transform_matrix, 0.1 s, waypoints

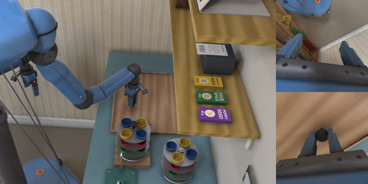R 549 -237 887, -1 -1 -100, -98 -22 1, 30. L 181 207 906, 1 0 -100, 0 100 0, 94. Base. Camera -373 -1149 2085, 55 52 -65, 71 -70 5
right matrix: 0.221 -0.975 -0.006 0.549 -0.975 -0.220 -0.008 -0.237 0.007 0.007 -1.000 0.887; gripper: 0.030
left matrix: -1.000 0.001 0.007 0.181 0.001 1.000 -0.001 0.207 -0.007 -0.001 -1.000 0.906; gripper: 0.094
base: 0.000 0.000 0.000

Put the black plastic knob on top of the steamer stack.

right matrix: 0.221 -0.975 -0.006 0.548 -0.975 -0.221 -0.002 -0.241 0.001 0.007 -1.000 0.901; gripper: 0.024
left matrix: -1.000 0.002 0.012 0.181 0.002 1.000 0.001 0.207 -0.012 0.001 -1.000 0.907
